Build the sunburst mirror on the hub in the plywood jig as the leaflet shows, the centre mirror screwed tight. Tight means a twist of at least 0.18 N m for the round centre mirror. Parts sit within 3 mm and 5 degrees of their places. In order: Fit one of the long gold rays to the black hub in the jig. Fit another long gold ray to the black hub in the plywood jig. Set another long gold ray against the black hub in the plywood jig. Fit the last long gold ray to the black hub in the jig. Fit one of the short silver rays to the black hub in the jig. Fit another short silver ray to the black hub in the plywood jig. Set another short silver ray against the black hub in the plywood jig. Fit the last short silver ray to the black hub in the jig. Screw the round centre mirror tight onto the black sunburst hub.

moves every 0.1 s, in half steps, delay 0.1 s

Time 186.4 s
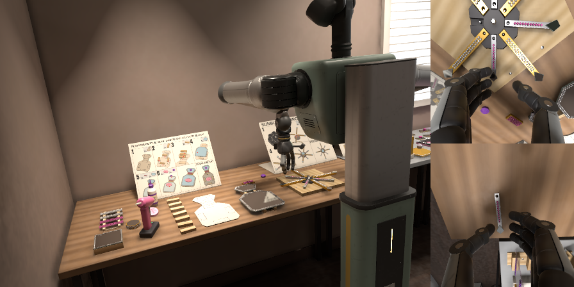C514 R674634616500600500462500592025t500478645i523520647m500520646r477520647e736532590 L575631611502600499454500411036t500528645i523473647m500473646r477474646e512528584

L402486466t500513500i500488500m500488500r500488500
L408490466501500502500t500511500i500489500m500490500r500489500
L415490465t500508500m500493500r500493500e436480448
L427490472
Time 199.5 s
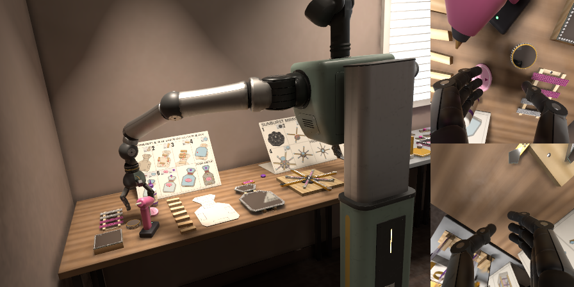C514 R656626638500600500409500542021t500480645i523518646m500518646r477519647e718525611 L403631546501600499411501454071t500545645i523456647m500456646r477457646e464529515

L471500434501508502500e501520496
L509502440501504502500e492494439
L533504459e491482417
L527506480
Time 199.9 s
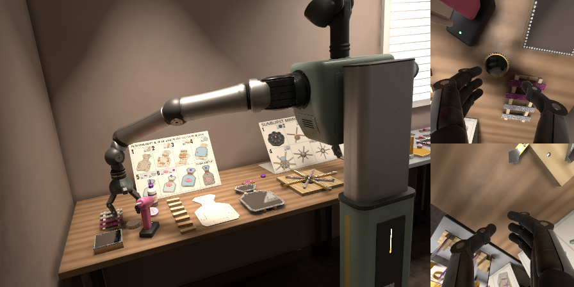C514 R656627638500600500409500542021t500480645i523518646m500518646r477519647e718525611 L396632534501600500408501460071t500545645i523456647m500456646r477457646e464532514

L515508493
L506506500
hold
hold
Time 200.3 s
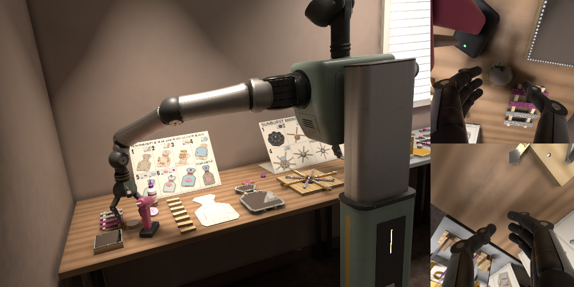C514 R656627638500600500409500542021t500480645i523518646m500518646r477519647e718525611 L399634531500600500408500460071t500545645i523456647m500456646r477457646e463531506

hold
hold
hold
hold
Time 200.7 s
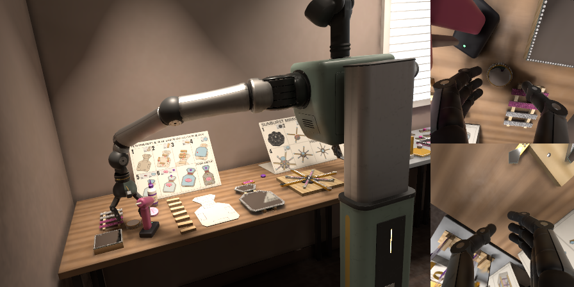C514 R656626638500600500409500542021t500480645i523518646m500518646r477519647e718525611 L399634531500600500409500460071t500545645i523456647m500456646r477457646e463531506

hold
L506496500
hold
hold
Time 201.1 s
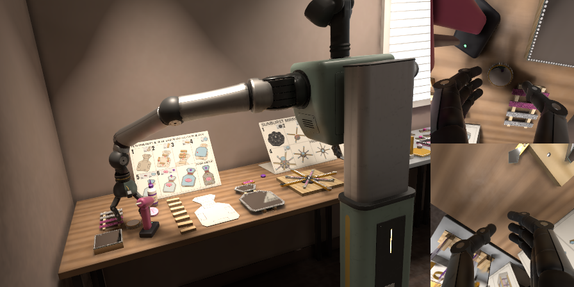C514 R656627638500600500409500542021t500480645i523518646m500518646r477519647e718525611 L400634531500600500409500460071t500545645i523456647m500456646r477457646e463531506

hold
L503504501
L505514503
L505524503
